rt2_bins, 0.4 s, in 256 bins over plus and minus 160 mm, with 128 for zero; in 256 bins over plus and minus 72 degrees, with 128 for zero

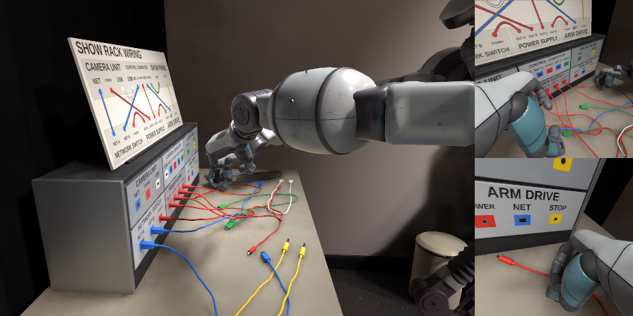R 891 -283 799, 20 26 -94, 79 -62 0, 0, tips 27 49 133, 30 64 136, 9 56 79. L 783 117 1007, -16 -44 -88, -94 35 -1, 21, tips 24 -30 133, 25 -87 135, 9 -55 93. Base. Camera 698 960 1275, 8 -96 -26, -100 -8 -1

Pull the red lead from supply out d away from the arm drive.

0 106 122 134 128 128 128 255 128 128 128 128 128 128 128 128 128 128 128 128 128 128 128 209 128 128 128 128 128 128 128 128 128 128 128 128
